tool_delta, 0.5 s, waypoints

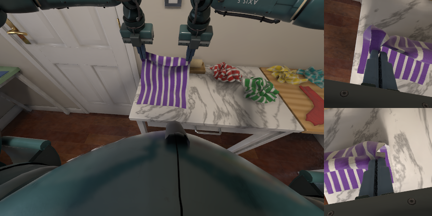R 119 258 456, 2 97 23, 99 0 -10, 2. L -85 257 473, 3 97 23, 99 -1 -11, 2. Base. Head 6 54. Camera 1300, 0 81 58, 100 0 0

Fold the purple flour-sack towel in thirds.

R532500544500503500501 L532500544499502500501 B500500500 E500500
